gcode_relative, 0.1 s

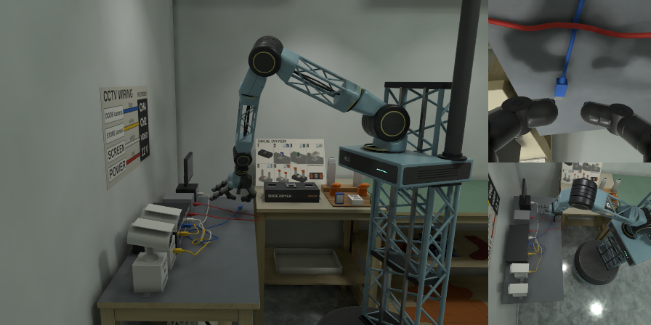R 472 -492 55, -8 -46 -88, 91 -39 12, 21, tips 0 -24 158, 30 124 157, 0 21 160, -30 125 157. Camera 1002 1164 611, -31 -93 -21, -95 32 1

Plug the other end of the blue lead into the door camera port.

G91 G1 X-0.3 Y-1.6 Z-2.9 A0.0 B0.0 C0.0 S21.1
